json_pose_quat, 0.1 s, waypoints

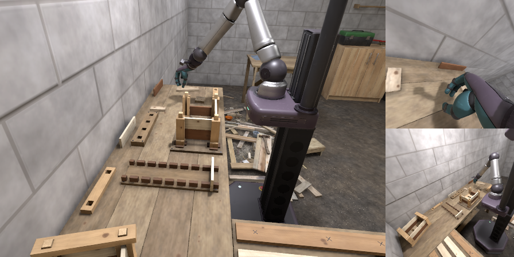R 509 -294 114, 7 0 -100, 76 -64 5, 20, tips 15 29 125, 24 64 126, 6 65 125, -10 40 66, -21 39 59. Base. Camera 326 1038 606, 7 -86 -51, -100 -9 3
{"arm": {"position": [0.509, -0.294, 0.114], "rotation": [0.014, 0.906, 0.422, 0.032], "gripper": 0.020, "thumb": [0.015, 0.029, 0.125], "index": [0.024, 0.064, 0.126], "middle": [0.006, 0.065, 0.125], "ring": [-0.010, 0.040, 0.066], "little": [-0.021, 0.039, 0.059]}, "base": [0.000, 0.000, 0.000]}

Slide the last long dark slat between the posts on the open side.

{"arm": {"position": [0.589, -0.378, 0.105], "rotation": [0.032, 0.830, 0.556, 0.044], "thumb": [0.015, 0.029, 0.124], "index": [0.024, 0.064, 0.125], "middle": [0.006, 0.063, 0.125], "little": [-0.022, 0.040, 0.058]}}
